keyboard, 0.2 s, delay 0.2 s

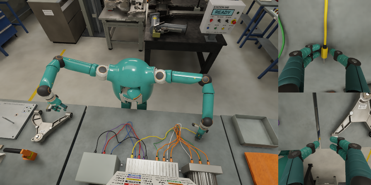R -590 896 507, 0 100 0, -100 0 9, 27, tips 0 -22 145, 12 22 146, -12 21 147. L 503 1134 394, 8 100 -6, 59 0 81, 24, tips 0 21 145, 12 -20 146, -12 -20 147. Base. Camera 1972, 0 80 60, 100 0 0

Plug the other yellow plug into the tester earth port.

R> x1 L> f2 x9 thumb 0 -2 0 index 0 3 0 middle 0 3 0
